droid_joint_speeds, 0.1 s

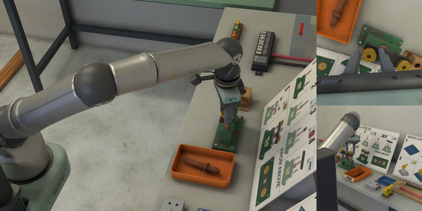R joints 98 50 57 78 -42 74 -156, 282 -553 135, 0 0 -100, 89 45 0, 38. Torso joints 512. Base. Camera -672 -725 1132, 66 26 -70, 29 -95 -8

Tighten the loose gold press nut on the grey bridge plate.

[-0.15, -0.19, -0.38, 0.02, 0.32, -0.16, 1.59, 1.00, 0.001, 0.000, 0.000, 0.00]
